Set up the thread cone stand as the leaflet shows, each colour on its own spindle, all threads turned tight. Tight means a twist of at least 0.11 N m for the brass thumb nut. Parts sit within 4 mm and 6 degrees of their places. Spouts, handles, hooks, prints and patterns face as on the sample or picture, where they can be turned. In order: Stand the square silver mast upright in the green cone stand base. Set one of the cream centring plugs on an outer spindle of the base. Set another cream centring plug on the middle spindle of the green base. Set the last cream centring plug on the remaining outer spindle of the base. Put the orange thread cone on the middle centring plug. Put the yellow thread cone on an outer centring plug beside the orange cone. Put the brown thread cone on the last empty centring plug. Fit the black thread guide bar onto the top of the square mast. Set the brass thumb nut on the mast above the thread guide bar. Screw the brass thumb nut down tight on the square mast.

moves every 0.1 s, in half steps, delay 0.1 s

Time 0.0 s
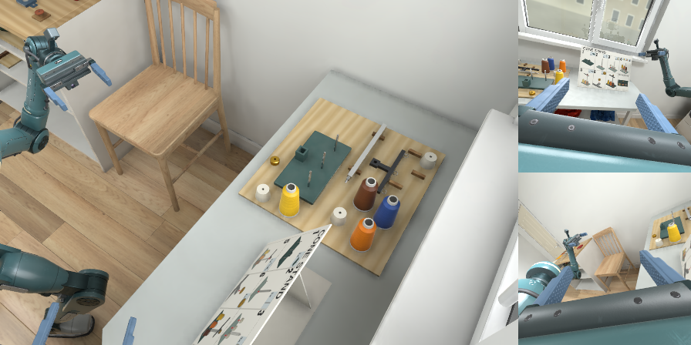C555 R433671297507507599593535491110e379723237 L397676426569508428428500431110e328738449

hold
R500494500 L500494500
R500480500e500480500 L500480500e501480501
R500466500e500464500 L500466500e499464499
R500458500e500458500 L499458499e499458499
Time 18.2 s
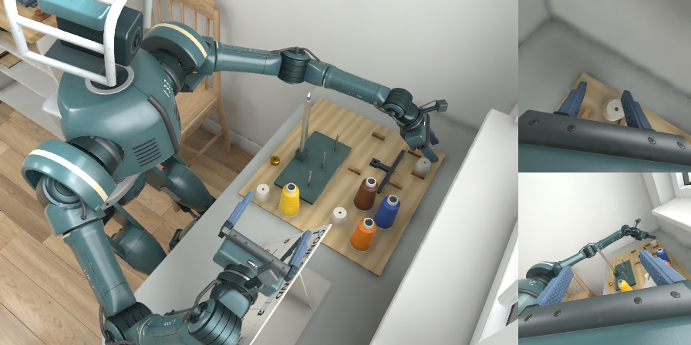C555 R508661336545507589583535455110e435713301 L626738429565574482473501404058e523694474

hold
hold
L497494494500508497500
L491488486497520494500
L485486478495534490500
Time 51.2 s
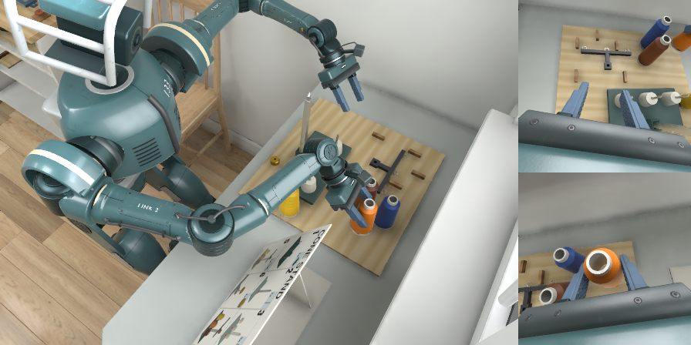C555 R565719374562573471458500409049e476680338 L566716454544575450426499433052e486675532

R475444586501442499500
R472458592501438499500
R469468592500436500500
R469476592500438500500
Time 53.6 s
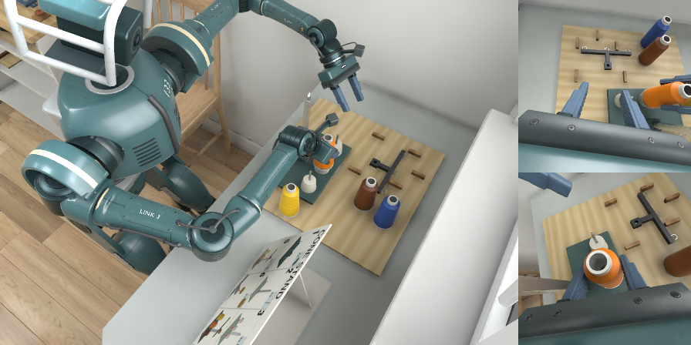C555 R546729427548573548571500429049e475691340 L566716454544575450426499433052e486675532

R499530499
R500518500
R500510500
R500504500
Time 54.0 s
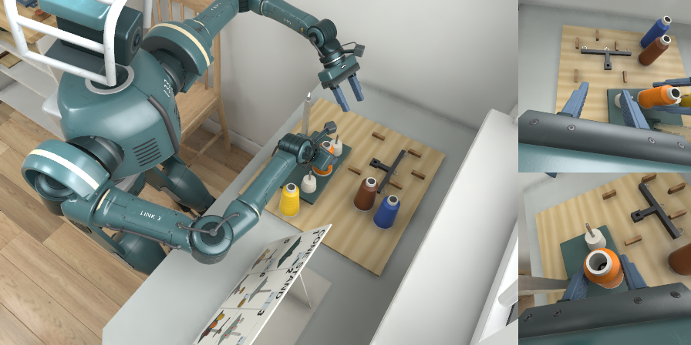C555 R546734427548573548571500429049e474694340 L566715454544575450426499433052e486675532

hold
hold
R500504500499500501511
hold
hold
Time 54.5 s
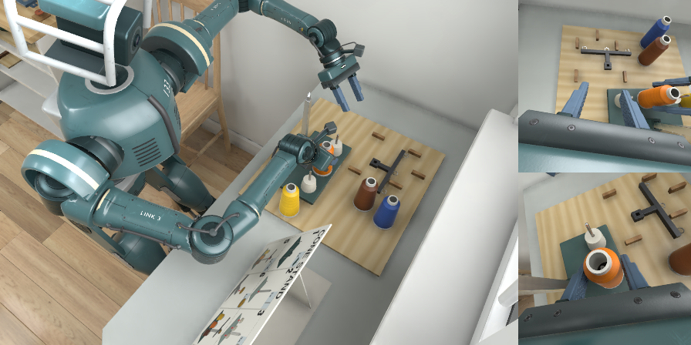C555 R546735427548574548571500429060e474694340 L566716454544575450426499433052e486675532

hold
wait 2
R496486496500502500500
R488472486500506500506
R473458464500514500500
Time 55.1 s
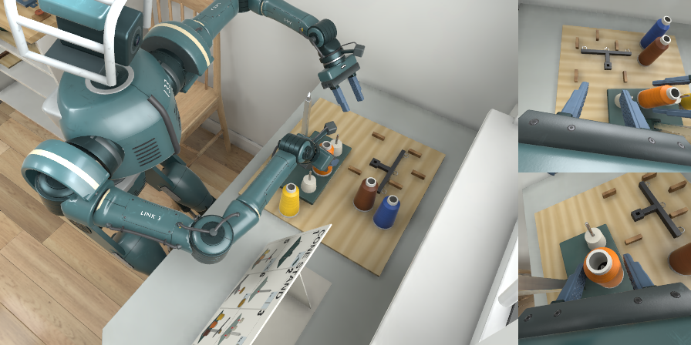C555 R545733426548573548570500429060e474692338 L566716454544575450426499433052e486675532

R460452443499524501500
R445454421497534503500
R434464406496542504500
R430478402497546506500
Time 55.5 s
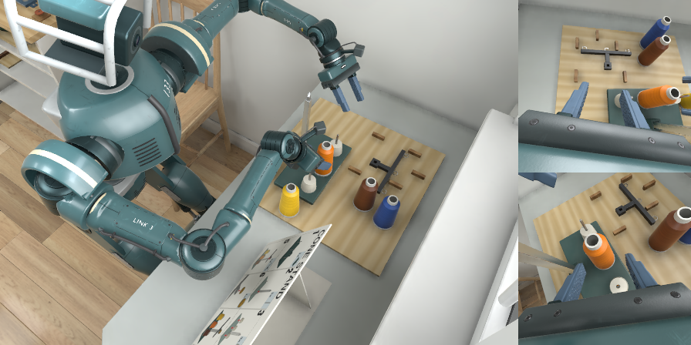C555 R535723412556575536554500416066e469688323 L566716454544575450426499433052e486675532

R436492410499542504500e468490443
R452502431499532504500
R470508456499520504500
R485508478499510501500
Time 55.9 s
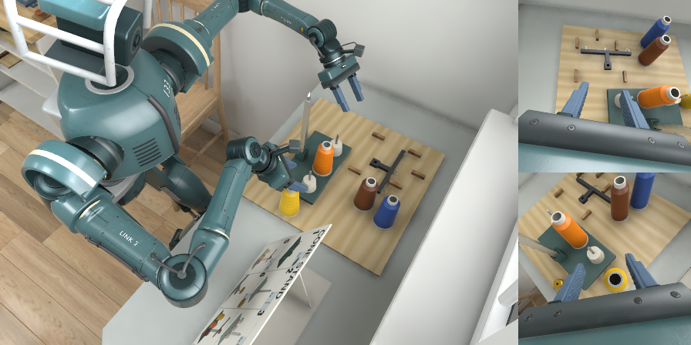C555 R523721395562576519529500404066e463687314 L566716454544575450426499433052e486675532

hold
hold
R500500500
R500502500
R500510500
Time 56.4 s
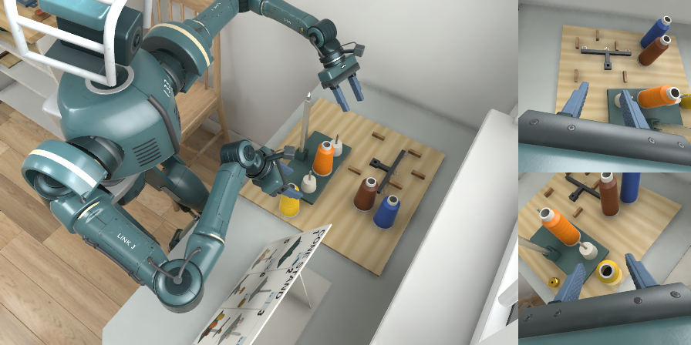C555 R521722393562577517526500403066e462687313 L566715454544575450426499433052e486675532

R500524500
R500542500500502503500
R500556500
R501554501
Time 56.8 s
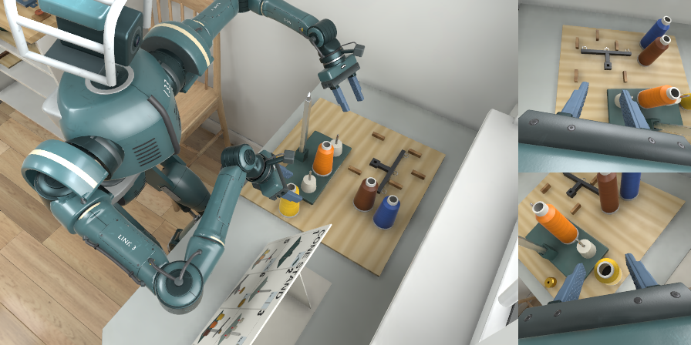C555 R521729393561577516525500403066e462692314 L566715454544575450426499433052e486675532

R500548500
R500534500
R500520500
R500508500
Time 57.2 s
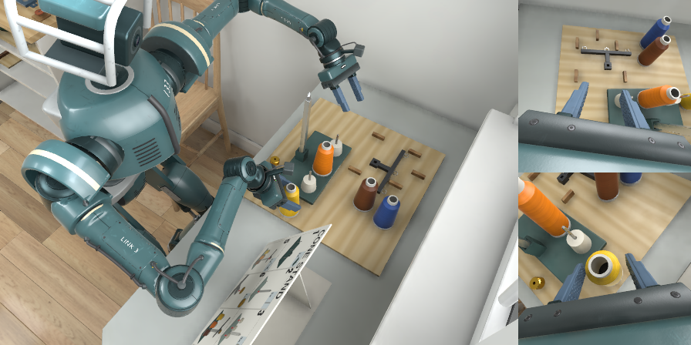C555 R522738394561577516525500403066e460697314 L566715454544575450426499433052e486675532

hold
R500500500500500500497
hold
R500500500500500500497
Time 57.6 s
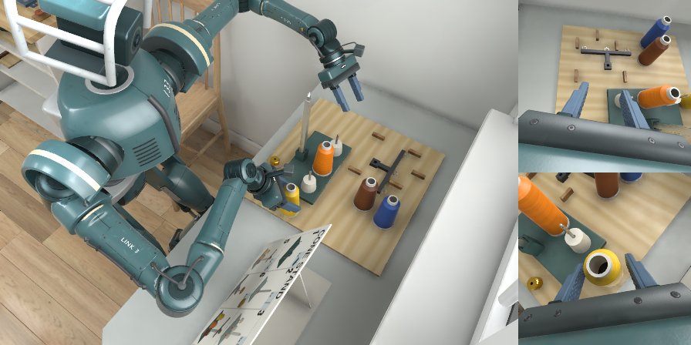C555 R521738394561577517526500403063e460697314 L566716454544575450426499433052e486675532

hold
R500500500500500500497
hold
R500500500500500500497
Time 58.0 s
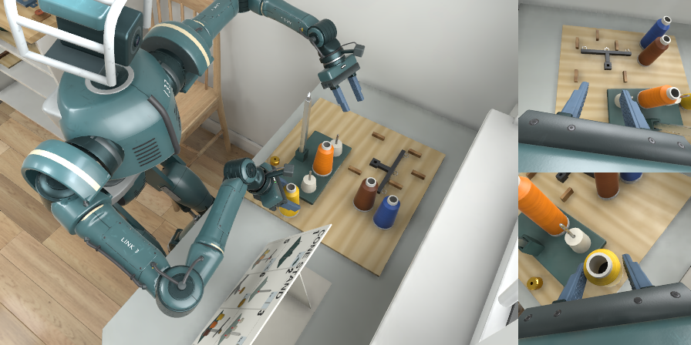C555 R521739394561577517526500403057e460697314 L566716454544575450426499433052e486675532

hold
R500500500500500500497
hold
R500500500500500500497
